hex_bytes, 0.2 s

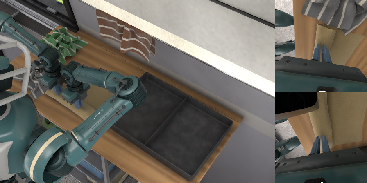R -239 1238 937, 0 100 1, 61 -1 79, 8. L -333 1237 1011, 1 100 2, 61 -2 79, 8. Base. Camera 1290, 0 78 63, 100 0 0

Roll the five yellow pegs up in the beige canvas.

7FA7DB82D8187FE801EA98067D98378177FE800EA9800800800
